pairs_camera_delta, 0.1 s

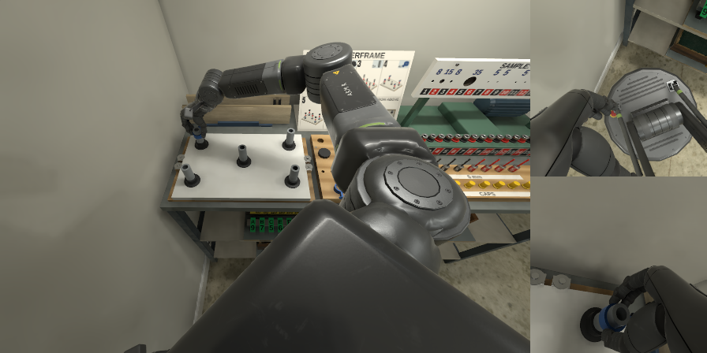R -246 -161 727, -2 58 82, -90 -36 23, 29, tips 16 23 124, 24 67 125, 7 67 125, -10 43 56, -22 42 51. L -183 448 448, 68 55 49, 57 4 -82, 96, tips 15 12 123, 21 -106 124, 4 -106 125, -13 -107 122, -28 -104 102. Base. Head -46 54. Camera 1416, 1 -58 -82

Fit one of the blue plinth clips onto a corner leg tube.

R: position x=+0 y=+13 z=+17 grip=-15 thumb thumb_x=+2 thumb_y=+20 thumb_z=-5 index index_x=-2 index_y=-11 index_z=-3 middle middle_x=+0 middle_y=-9 middle_z=-3 ring ring_x=+0 ring_y=+0 ring_z=+0 little little_x=+1 little_y=-1 little_z=+0 | L: position x=+0 y=+0 z=+0 | base forward=+0 left=+0 turn_left=+0.0 | head pan=+0.1 tilt=-0.1
